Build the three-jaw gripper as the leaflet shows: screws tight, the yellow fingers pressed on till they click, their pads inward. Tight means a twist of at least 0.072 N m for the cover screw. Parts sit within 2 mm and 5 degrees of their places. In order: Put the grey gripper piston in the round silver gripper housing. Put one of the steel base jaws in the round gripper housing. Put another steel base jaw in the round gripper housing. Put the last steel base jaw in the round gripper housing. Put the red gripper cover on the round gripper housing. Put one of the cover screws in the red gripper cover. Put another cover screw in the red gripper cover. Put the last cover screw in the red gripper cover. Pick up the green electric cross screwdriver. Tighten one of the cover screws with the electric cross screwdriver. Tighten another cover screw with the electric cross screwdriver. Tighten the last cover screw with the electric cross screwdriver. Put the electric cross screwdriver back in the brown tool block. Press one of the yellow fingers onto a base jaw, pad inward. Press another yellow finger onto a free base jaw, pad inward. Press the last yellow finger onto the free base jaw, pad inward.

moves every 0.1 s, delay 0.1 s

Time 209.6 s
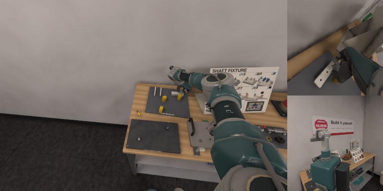C547 R572656402500600500599500515000t518535606i519554608m507544564r491541557l479541552e565571323 E480547

R499487497
R500489498
Rr500501499l500501499
R500497498
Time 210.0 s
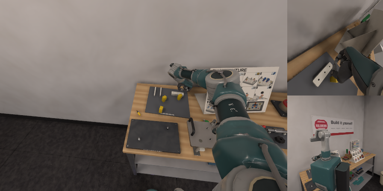C547 R572652402500600500599500515000t518535606i519554608m507545563r490542556l478541551e567569323 E480547

hold
hold
R499491498
R499483498
R499475498
